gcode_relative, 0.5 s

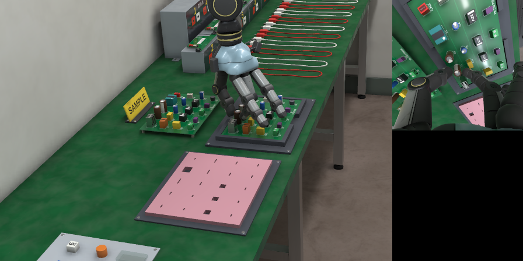R 629 54 40, -5 2 -100, -95 30 5, 22, tips 0 -24 176, 30 122 159, 0 21 178, -30 120 161. Camera -110 1329 736, 50 -74 -45, -85 -52 -9

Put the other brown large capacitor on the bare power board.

G91 G1 X-0.4 Y-0.4 Z23.0 A0.0 B0.0 C0.0 S21.9
M100 (index) 0.0 1.0 -0.6
M100 (ring) 0.0 1.6 -1.1
